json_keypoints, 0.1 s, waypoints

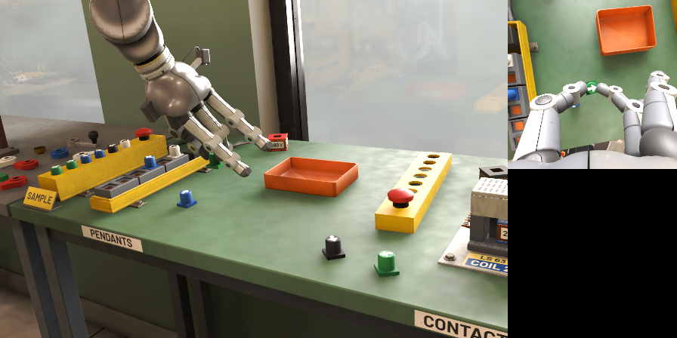R 538 96 100, 46 4 -89, 19 -98 6, 15, tips 0 -21 175, 30 105 172, 0 17 177, -30 103 174. Base. Camera 97 -714 371, 51 79 -32, 82 -57 -10
{"arm": {"points": [483.8, 92.1, 206.4, 535.1, 113.6, 98.6, 541.8, 79.0, 100.7], "thumb": [0.0, -21.2, 175.4], "index": [30.3, 105.4, 172.0], "middle": [0.0, 17.4, 177.5], "ring": [-30.3, 102.5, 173.7]}, "base": [0.0, 0.0, 0.000]}

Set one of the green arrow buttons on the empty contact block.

{"arm": {"points": [482.1, 104.0, 205.7, 531.7, 126.9, 98.3, 539.0, 106.7, 99.5], "thumb": [0.0, -6.8, 169.6], "index": [30.3, 108.6, 169.8], "middle": [0.0, -3.7, 168.5], "ring": [-30.3, 109.2, 169.0]}, "base": [0.4, 0.0, 0.000]}
